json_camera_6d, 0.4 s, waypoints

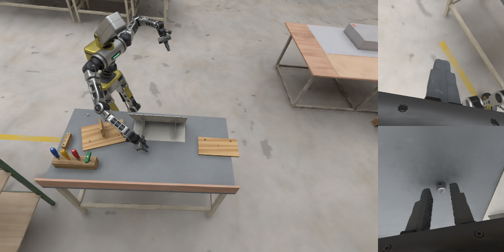R -318 170 1609, 41 55 73, -1 -80 60, 26. L -182 -682 1913, 33 83 45, -68 54 -49, 0. Base. Camera 1437, 10 -60 -79
{"right": {"position": [-0.318, 0.170, 1.609], "rotation": [-0.912, 0.253, 0.323, -0.009, -0.799, 0.601], "gripper": 0.026}, "left": {"position": [-0.182, -0.682, 1.913], "rotation": [0.648, 0.143, -0.748, -0.685, 0.540, -0.490], "gripper": 0.000}, "base": [0.000, 0.000, 0.000]}

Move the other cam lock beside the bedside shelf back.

{"right": {"position": [-0.314, 0.177, 1.619], "rotation": [-0.912, 0.251, 0.324, -0.006, -0.798, 0.603], "gripper": 0.026}, "left": {"position": [-0.182, -0.682, 1.913], "rotation": [0.648, 0.143, -0.748, -0.685, 0.540, -0.490], "gripper": 0.000}, "base": [0.000, 0.000, 0.000]}
